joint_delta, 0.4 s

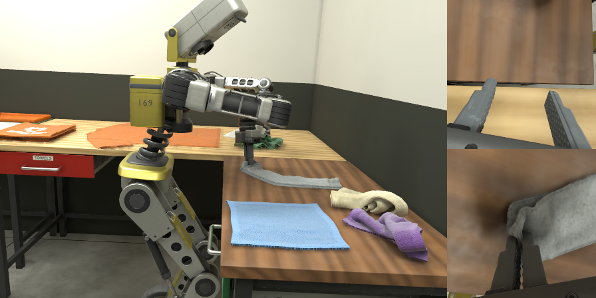R joints 80 -5 -96 101 76 -98 76, 298 69 831, 10 -17 -98, 49 -85 20, 5. L joints 82 79 -82 108 115 -83 -75, 368 291 919, -10 -46 -88, -98 22 0, 55. Torso joints 355. Base. Camera 135 -1266 1184, 5 97 -22, 100 -4 5

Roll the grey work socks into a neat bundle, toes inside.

R469647586579536588418495 B500500500
